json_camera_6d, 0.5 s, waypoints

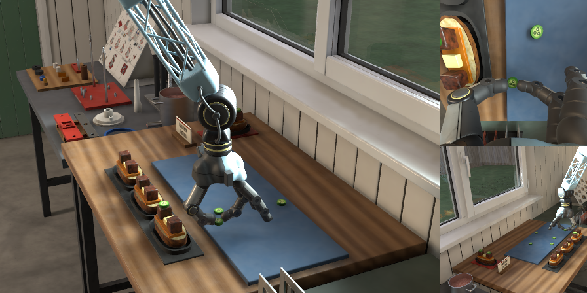R -2 169 1432, 1 91 42, 92 -18 35, 15, tips 0 -22 158, 30 107 170, 0 16 160, -30 107 170. Base. Camera 800, 0 -91 -42
{"arm": {"position": [-0.002, 0.169, 1.432], "rotation": [-0.391, -0.385, 0.836, 0.920, -0.178, 0.348], "gripper": 0.015, "thumb": [0.000, -0.022, 0.158], "index": [0.030, 0.107, 0.170], "middle": [0.000, 0.016, 0.160], "ring": [-0.030, 0.107, 0.170]}, "base": [0.000, 0.000, 0.000]}

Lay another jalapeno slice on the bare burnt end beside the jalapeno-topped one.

{"arm": {"position": [-0.091, 0.138, 1.387], "rotation": [-0.390, -0.385, 0.836, 0.921, -0.176, 0.349], "gripper": 0.000, "thumb": [0.000, -0.019, 0.156], "index": [0.030, 0.101, 0.173], "middle": [0.000, 0.011, 0.158], "ring": [-0.030, 0.102, 0.173]}, "base": [0.000, 0.000, 0.000]}
